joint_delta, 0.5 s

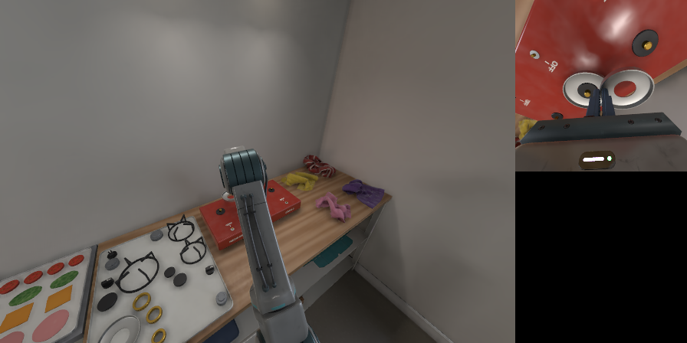R joints 8 38 -10 83 0 45 22, 670 -177 137, 20 -16 -97, 60 80 0, 4. Torso joints 535. Base. Camera 1 104 710, 74 -44 -51, -51 -86 0

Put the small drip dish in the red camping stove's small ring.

R612556494397528541441497 B500500500
